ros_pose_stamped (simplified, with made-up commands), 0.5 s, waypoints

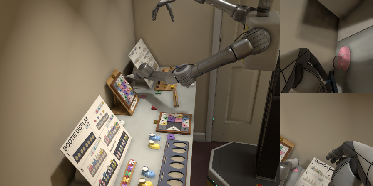R 624 -12 519, 5 0 -100, 100 0 5, 104, tips 9 -10 133, 25 112 135, 7 113 135, -11 113 131. L 873 128 43, 36 42 -83, -82 57 -6, 0, tips 18 -39 122, 19 -63 124, 7 -47 74, -11 -44 66. Camera 195 1583 880, 32 -82 -47, -94 -33 -6
right_pose: {position: {x: 0.6244, y: -0.0118, z: 0.5186}, orientation: {x: 0.706, y: 0.707, z: 0.019, w: 0.018}}
right_gripper: {position: 0.1037}
right_thumb: {thumb_x: 0.0088, thumb_y: -0.0099, thumb_z: 0.1331}
right_index: {index_x: 0.0249, index_y: 0.1122, index_z: 0.1349}
right_middle: {middle_x: 0.0065, middle_y: 0.1127, middle_z: 0.1353}
right_ring: {ring_x: -0.0114, ring_y: 0.1131, ring_z: 0.1313}
left_pose: {position: {x: 0.8731, y: 0.1277, z: 0.0433}, orientation: {x: -0.449, y: 0.846, z: 0.107, w: 0.267}}
left_gripper: {position: 0.0000}
left_thumb: {thumb_x: 0.0179, thumb_y: -0.0394, thumb_z: 0.1218}
left_index: {index_x: 0.0187, index_y: -0.0634, index_z: 0.1236}
left_middle: {middle_x: 0.0072, middle_y: -0.0469, middle_z: 0.0737}
left_ring: {ring_x: -0.0107, ring_y: -0.0442, ring_z: 0.0660}

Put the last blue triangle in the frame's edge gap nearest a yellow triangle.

right_pose: {position: {x: 0.6245, y: -0.0123, z: 0.5184}, orientation: {x: 0.706, y: 0.707, z: 0.019, w: 0.019}}
left_pose: {position: {x: 0.7926, y: 0.1235, z: 0.0719}, orientation: {x: -0.363, y: 0.887, z: 0.082, w: 0.273}}
left_thumb: {thumb_x: 0.0179, thumb_y: -0.0407, thumb_z: 0.1212}
left_index: {index_x: 0.0188, index_y: -0.0620, index_z: 0.1232}
left_middle: {middle_x: 0.0072, middle_y: -0.0468, middle_z: 0.0743}
left_ring: {ring_x: -0.0106, ring_y: -0.0442, ring_z: 0.0670}
